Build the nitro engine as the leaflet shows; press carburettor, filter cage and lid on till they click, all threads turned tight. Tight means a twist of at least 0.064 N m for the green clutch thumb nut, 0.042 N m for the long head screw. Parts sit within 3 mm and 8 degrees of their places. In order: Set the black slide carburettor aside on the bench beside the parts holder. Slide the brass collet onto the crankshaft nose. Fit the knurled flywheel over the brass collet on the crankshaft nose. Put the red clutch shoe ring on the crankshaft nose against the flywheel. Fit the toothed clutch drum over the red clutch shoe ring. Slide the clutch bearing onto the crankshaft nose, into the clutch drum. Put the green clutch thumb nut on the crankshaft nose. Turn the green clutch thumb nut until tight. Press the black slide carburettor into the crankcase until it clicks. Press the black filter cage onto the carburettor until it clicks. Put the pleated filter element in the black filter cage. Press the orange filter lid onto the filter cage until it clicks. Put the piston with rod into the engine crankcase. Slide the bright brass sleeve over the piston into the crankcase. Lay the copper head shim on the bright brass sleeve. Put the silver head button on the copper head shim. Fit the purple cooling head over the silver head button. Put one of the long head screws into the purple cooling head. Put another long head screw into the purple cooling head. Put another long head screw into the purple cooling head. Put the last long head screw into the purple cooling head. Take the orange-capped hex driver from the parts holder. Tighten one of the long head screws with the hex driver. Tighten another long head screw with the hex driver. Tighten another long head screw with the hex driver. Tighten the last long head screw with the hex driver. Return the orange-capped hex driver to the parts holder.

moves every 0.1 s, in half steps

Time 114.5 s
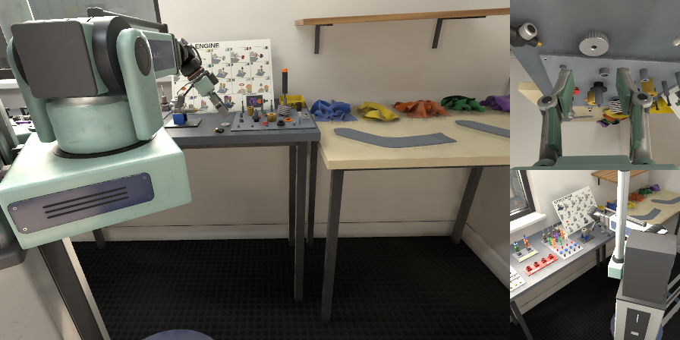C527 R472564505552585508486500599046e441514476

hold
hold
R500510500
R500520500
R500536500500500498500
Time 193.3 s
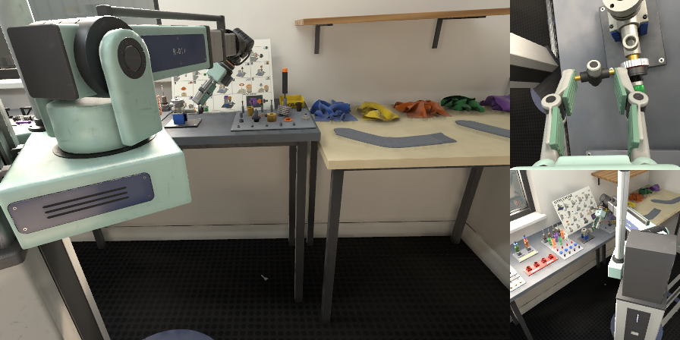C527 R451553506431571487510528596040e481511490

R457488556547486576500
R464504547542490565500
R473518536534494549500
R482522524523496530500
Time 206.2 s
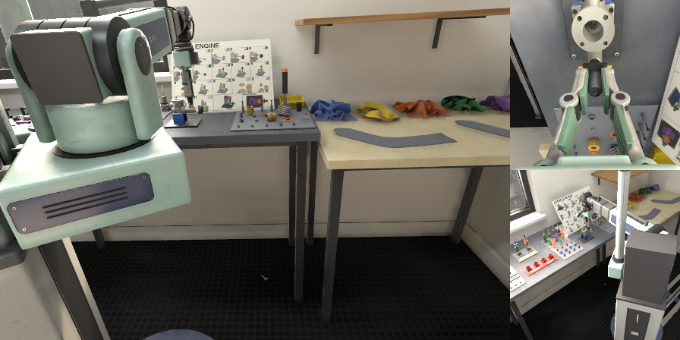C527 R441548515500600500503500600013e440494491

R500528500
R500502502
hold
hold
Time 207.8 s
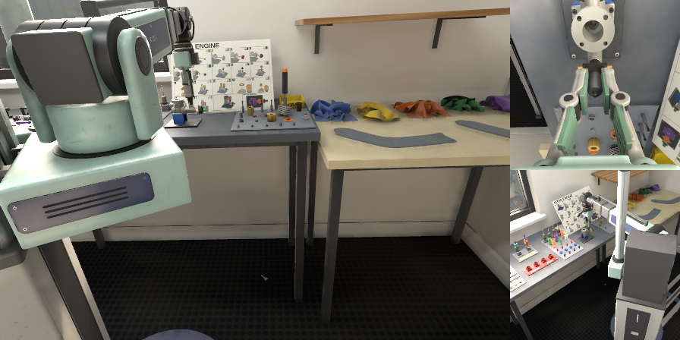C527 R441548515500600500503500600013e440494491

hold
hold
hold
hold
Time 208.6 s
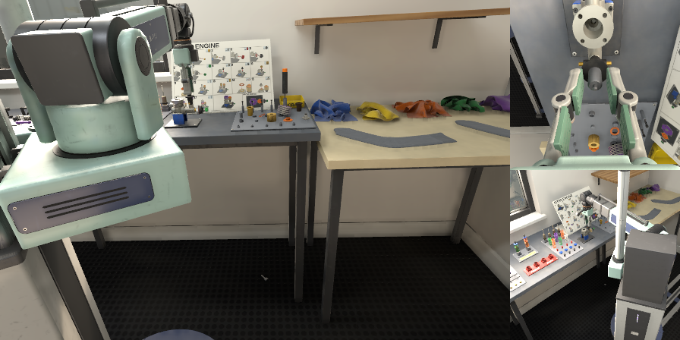C527 R441545515500600500503500600025e440492491

R524452498
R546464496
R582490493
R614514490500500500520
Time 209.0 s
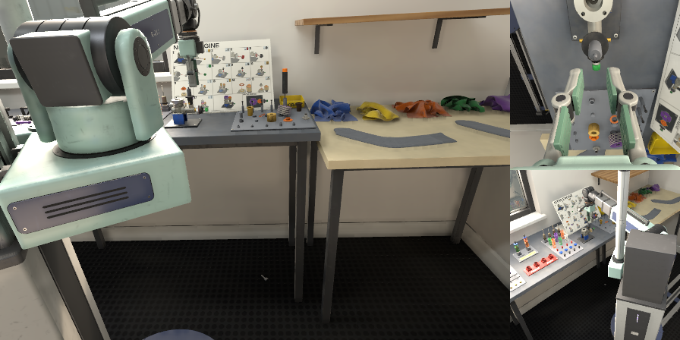C527 R447540515500600500503500600025e445487490

R639534488
R653544487
R660550488500500500500
R662550488
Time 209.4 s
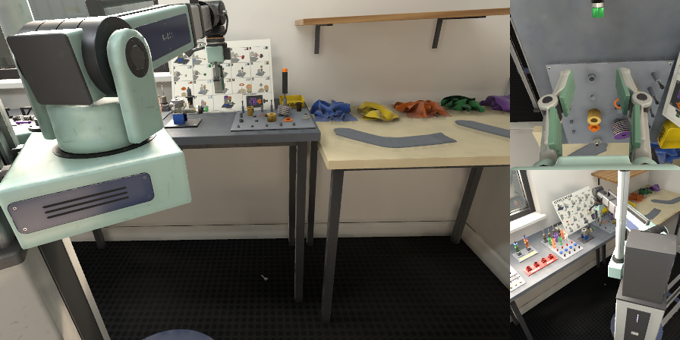C527 R469545513500600500503500600045e463492489

R664550488
R663552486
R659552486
R651554487
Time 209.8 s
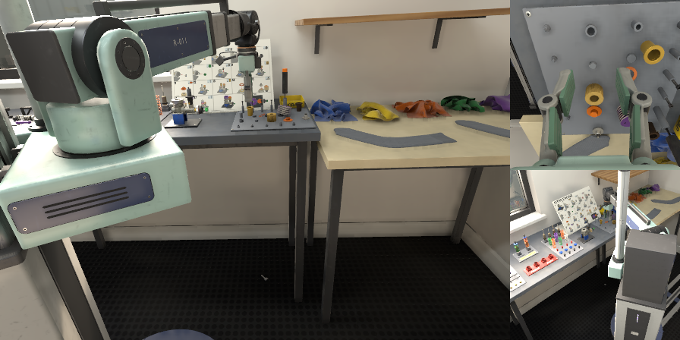C527 R496554511499600500503500600045e484498488

R628554489
R602554491
R566548494
R536540497
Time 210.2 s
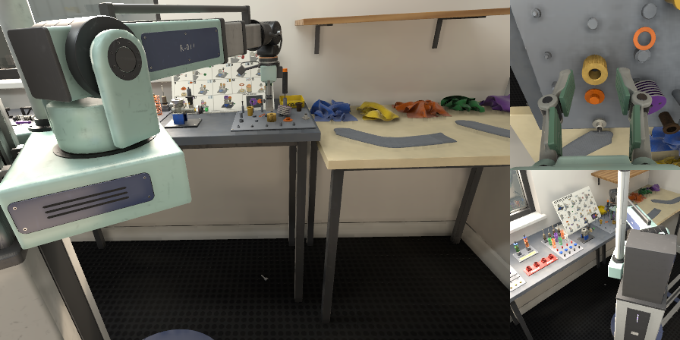C527 R512562510499600500503500600045e499505488

R516526499
R504514500
hold
hold
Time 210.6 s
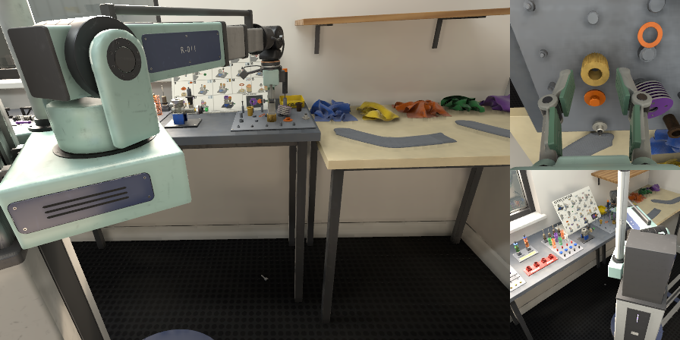C527 R513565510500600500503500600045e501508488

hold
R500510500
R500520500
R500528500
R500530500
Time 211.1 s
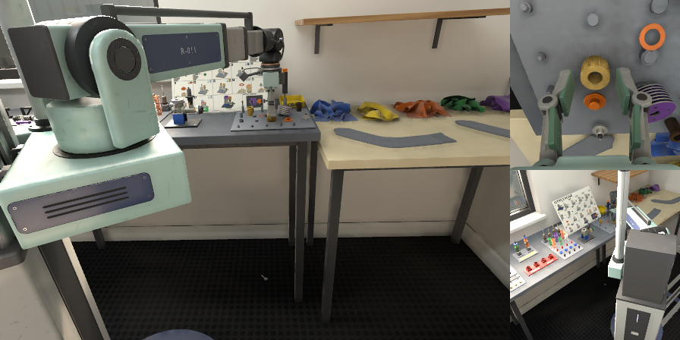C527 R513567510500600500503500600045e501510488

R500522500
R500514500500500500484
hold
R500502500
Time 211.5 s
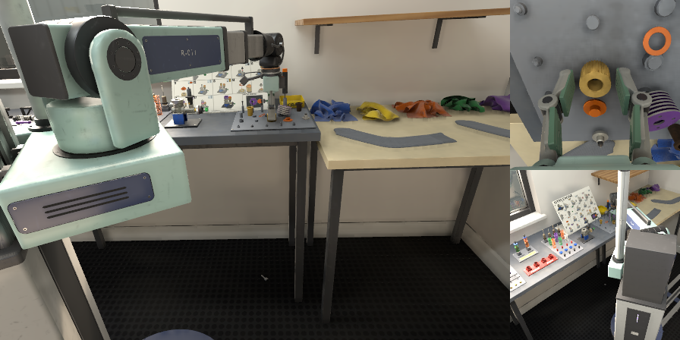C527 R513570510500600500503500600045e501512488

hold
hold
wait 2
R500494500
R498486500
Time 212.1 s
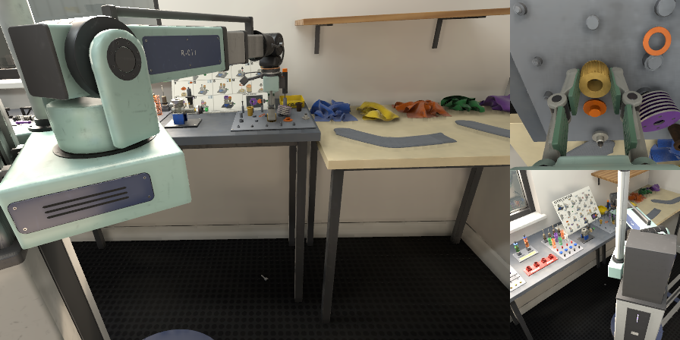C527 R513570510500600500503500600031e501512488

R494472501
R484458501
R462442503
R436430506
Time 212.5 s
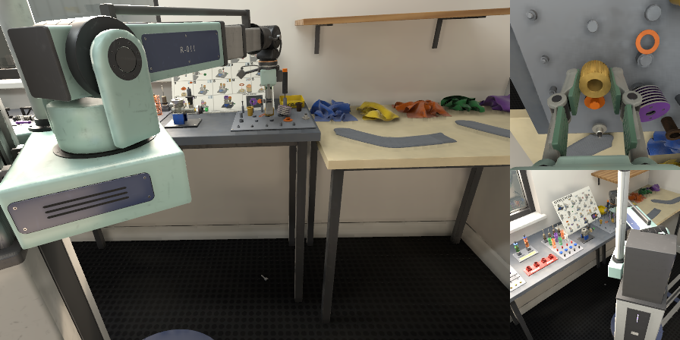C527 R511564510500600500503500600031e499508488

R406424506
R380420508
R364422510
R354424511
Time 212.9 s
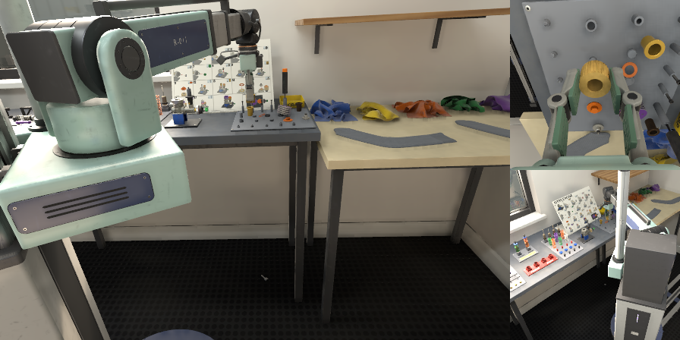C527 R492551511500600500503500600031e485498488

R350426511
R348426511
R348428511
R349434513
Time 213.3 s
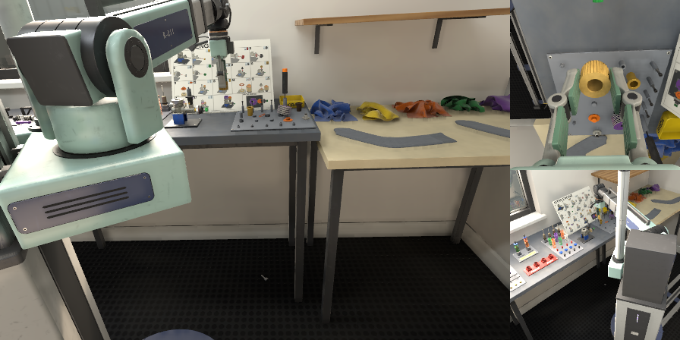C527 R469540513501600500503500600031e466488489

R348448511
R354464511
R372486509
R398504507
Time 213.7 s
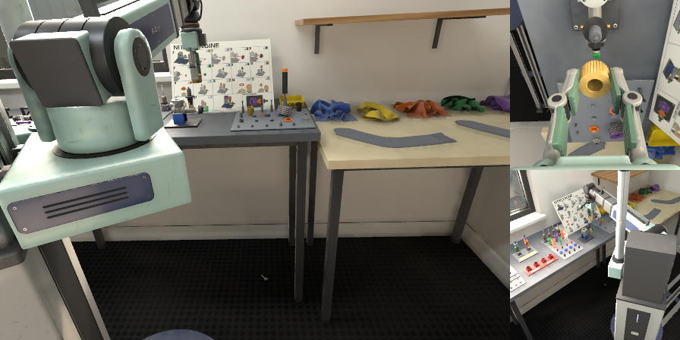C527 R447534515501600500503500600031e447483490

R434514506
R464518503
hold
hold
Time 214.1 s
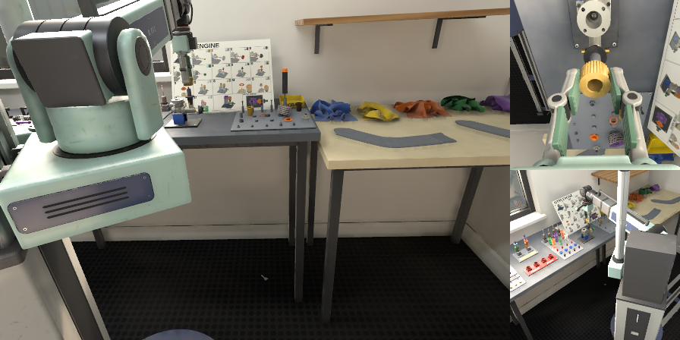C527 R441537515500600500503500600031e440484491

hold
hold
R500502500
R500506500
R500510500
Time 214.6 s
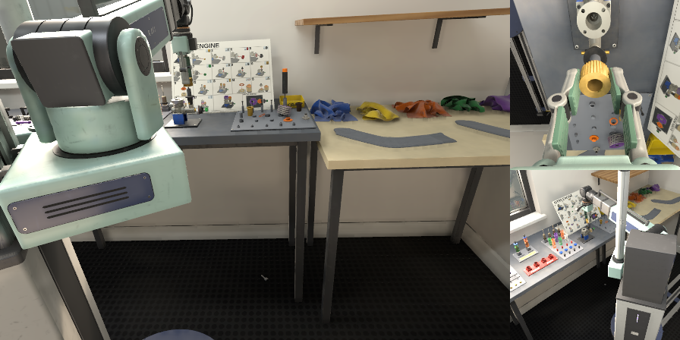C527 R441537515500600500503500600031e440485491

R500512500
R500514500
R500514500
R500516500
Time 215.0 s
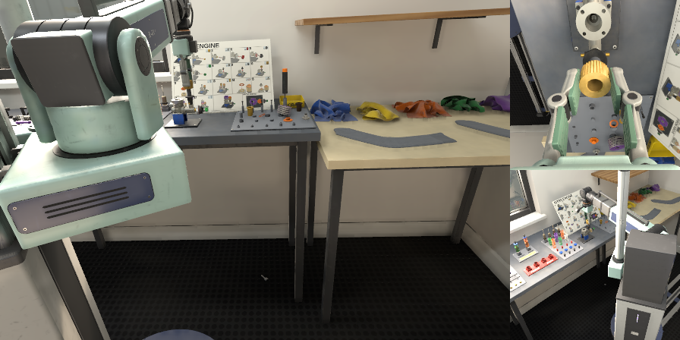C527 R441539515500600500503500600031e440486491

R500514500
R500514500
R500514500
R500516500
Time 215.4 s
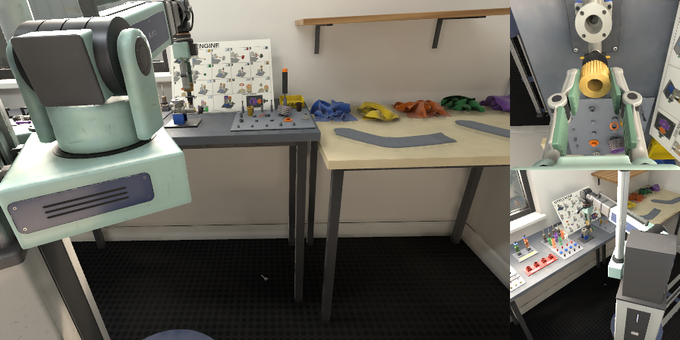C527 R441541515500600500503500600031e440488491

R500516500
R500516500
R500516500
R500514500
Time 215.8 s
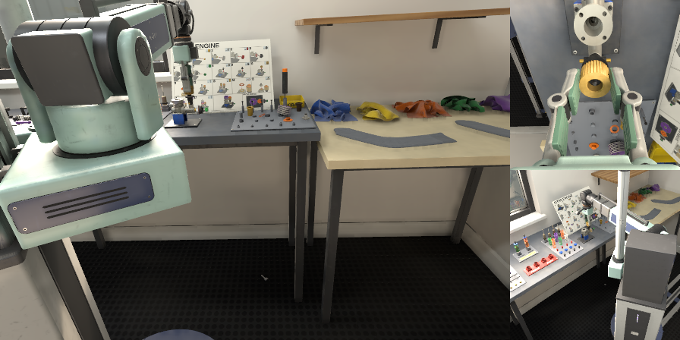C527 R441544515500600500503500600031e440490491

R500514500
R500514500
hold
hold
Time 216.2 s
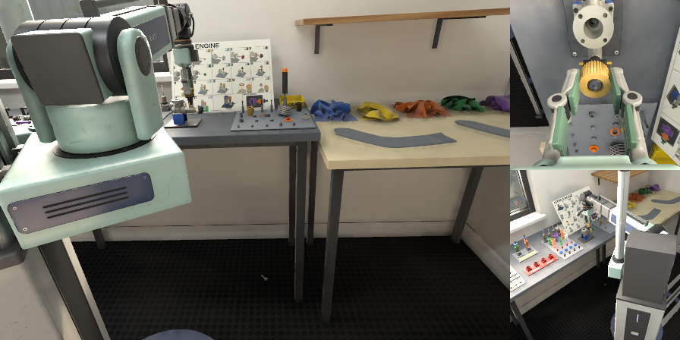C527 R441546515500600500503500600031e440492491

hold
R500502500500500500510
hold
hold
hold
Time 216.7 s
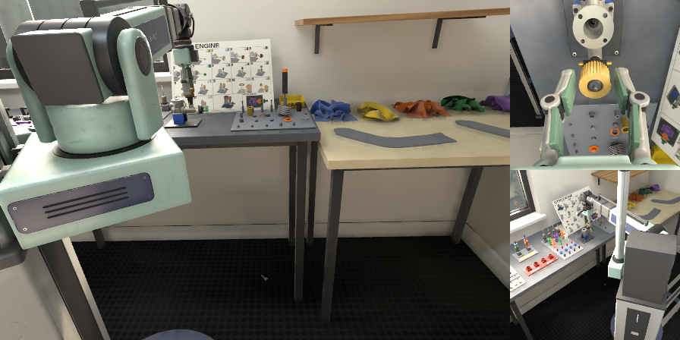C527 R441546515500600500503500600041e440492491

hold
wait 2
R500492500
R502484500
R512468499
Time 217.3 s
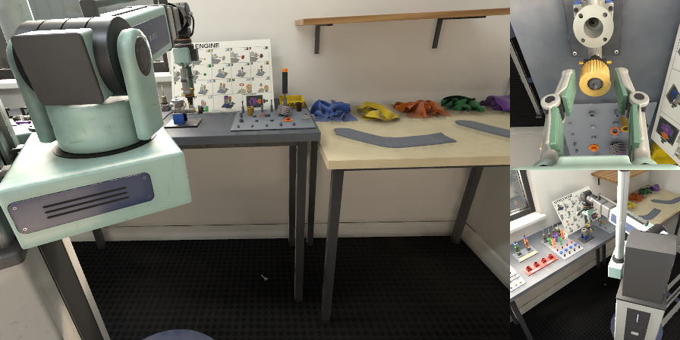C527 R441545515500600500503500600042e440492491

R528456498
R560450495
R590454492500500500487
R620470492
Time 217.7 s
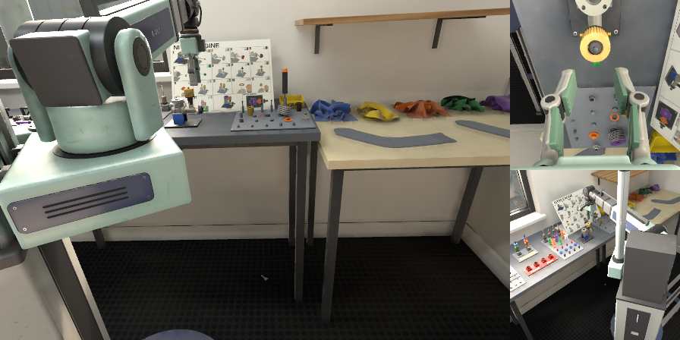C527 R450538515500600500503500600041e446486490

R638492490
R650520489
R654540489
R655554487
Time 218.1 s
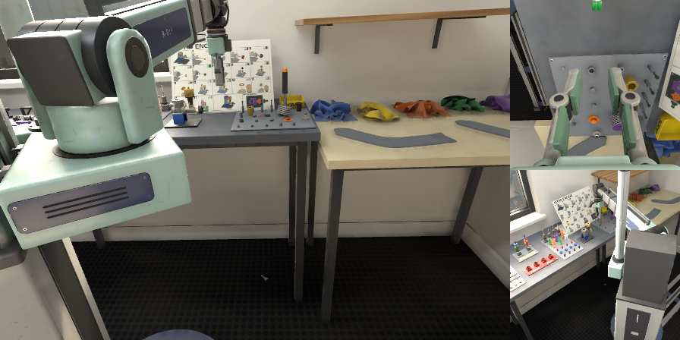C527 R473540513499600500503500600028e464487489

R655558487
R655562487
R655562487
R654564489
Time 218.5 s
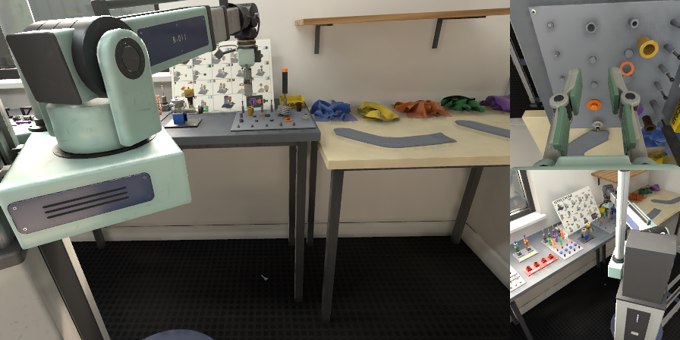C527 R496550511499600500503500600029e484494488

R652564489
R646564489
R635564488
R612564490
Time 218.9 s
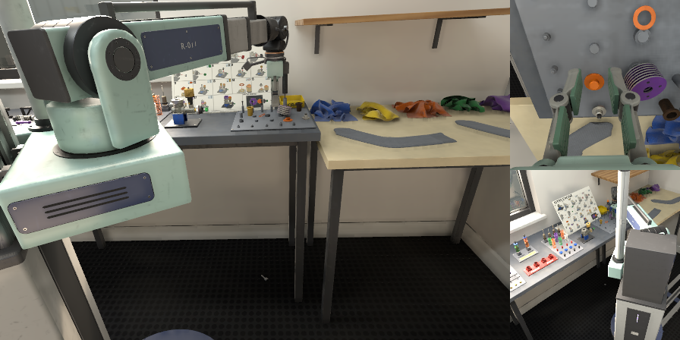C527 R519559509499600500503500600028e504502488

R584562493
R552552496
R526538498
R510524499
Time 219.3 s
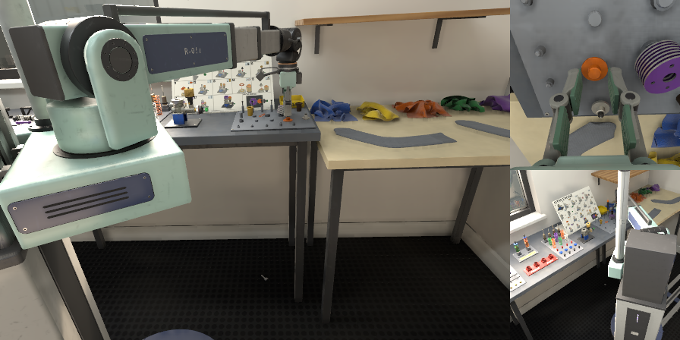C527 R527567509500600500503500600029e513510488

hold
hold
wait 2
R500506500
R502514500
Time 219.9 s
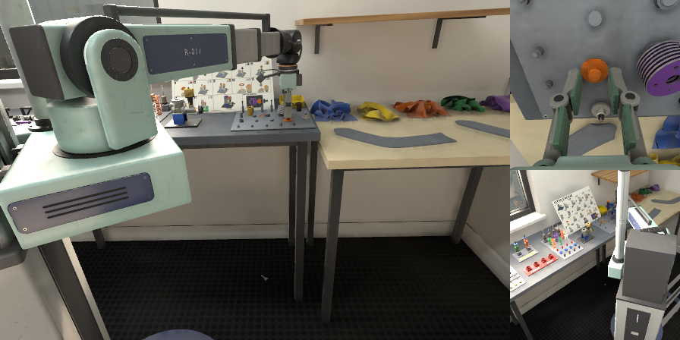C527 R527568509500600500503500600029e513511488

R502518498
R502520500
hold
R500510500
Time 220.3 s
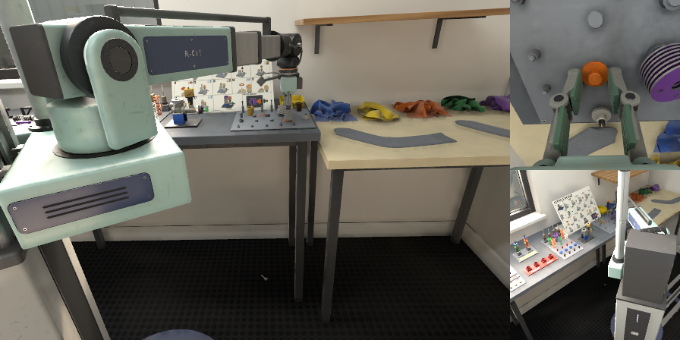C527 R528571509500600500503500600028e514513488

hold
hold
R500500500500500500471
hold
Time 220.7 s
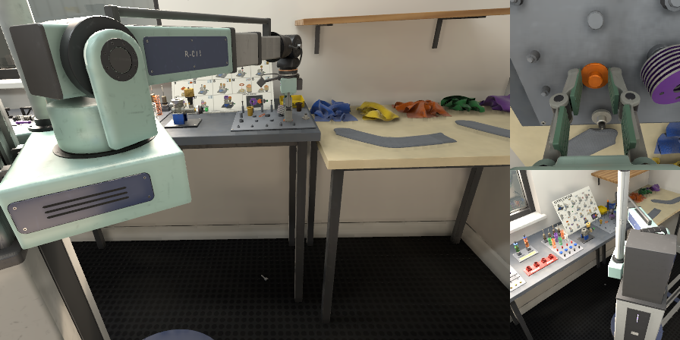C527 R528572509500600500503500600027e514514488

hold
hold
hold
hold
R498496500
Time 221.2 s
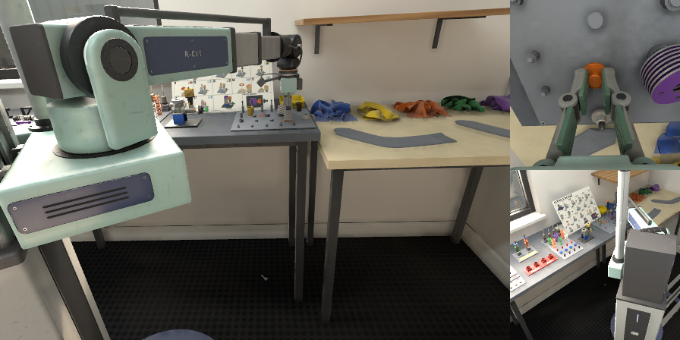C527 R528572509500600500503500600015e514514488

R496492500
R482480502
R464466501
R436452504
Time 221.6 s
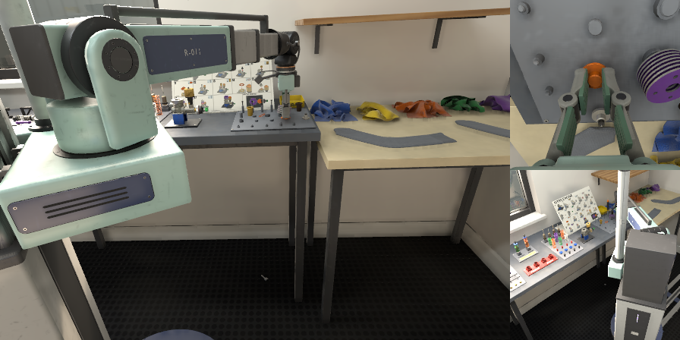C527 R525568509500600500503500600014e512512488

R408440506
R384432510
R370430509
R364430510
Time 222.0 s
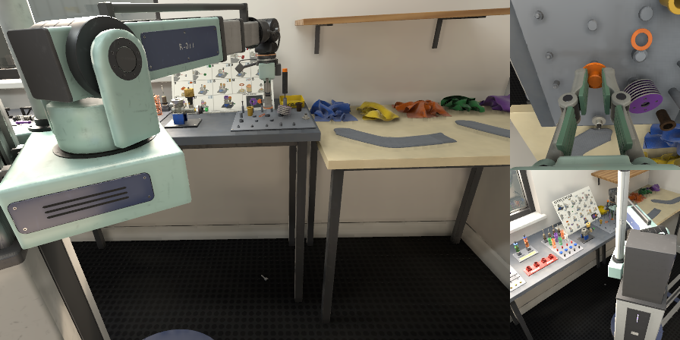C527 R510560510500600500503500600014e498503488

R360432510
R360434510
R358436510
R360436510
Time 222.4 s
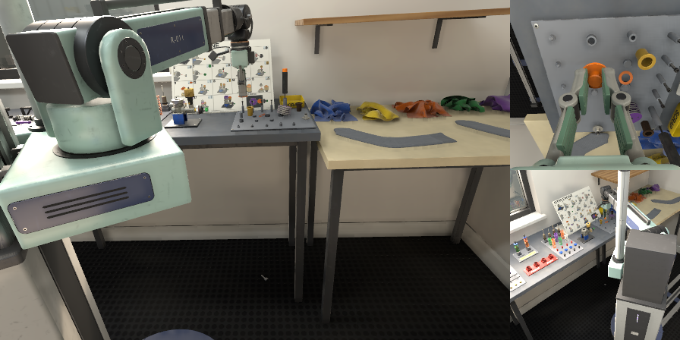C527 R486548512501600500503500600014e480495488

R358436510
R358438510
R357444512
R356454510
